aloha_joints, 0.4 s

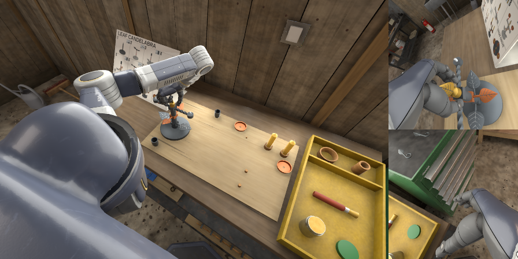R joints 82 5 -7 131 36 -110 35, 287 -405 205, 51 47 -72, 33 -88 -34, 96, tips 15 -12 123, 21 106 124, 4 106 125, -13 107 122, -28 104 102. L joints 61 76 -88 77 49 -115 131, 444 480 176, 0 0 -100, 51 -86 0, 34, tips 15 -23 124, 24 -71 126, 6 -72 125, -10 -40 66, -22 -39 59. Torso joints 655. Base. Head 41 51. Camera 89 51 690, 47 41 -78, 66 -75 0
[1.065, 1.335, -1.534, 1.346, 0.857, -2.006, 2.282, 0.35, 0.015, -0.023, 0.124, 0.024, -0.071, 0.126, 0.006, -0.072, 0.125, -0.010, -0.040, 0.066, -0.022, -0.039, 0.059, 1.432, 0.089, -0.126, 2.282, 0.628, -1.921, 0.611, 1.00, 0.015, -0.012, 0.123, 0.021, 0.106, 0.124, 0.004, 0.106, 0.125, -0.013, 0.107, 0.122, -0.028, 0.104, 0.102, 0.655, 0.000, 0.000, 0.000, 0.716, 0.898]

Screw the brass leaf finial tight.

[0.899, 1.513, -1.745, 0.917, 1.447, -2.016, 2.837, 0.35, 0.015, -0.023, 0.124, 0.024, -0.071, 0.126, 0.006, -0.072, 0.125, -0.010, -0.040, 0.066, -0.021, -0.039, 0.060, 1.434, 0.094, -0.125, 2.284, 0.631, -1.927, 0.614, 1.00, 0.015, -0.012, 0.123, 0.021, 0.106, 0.124, 0.004, 0.106, 0.125, -0.013, 0.107, 0.122, -0.028, 0.104, 0.102, 0.654, 0.000, 0.000, 0.000, 0.715, 0.898]
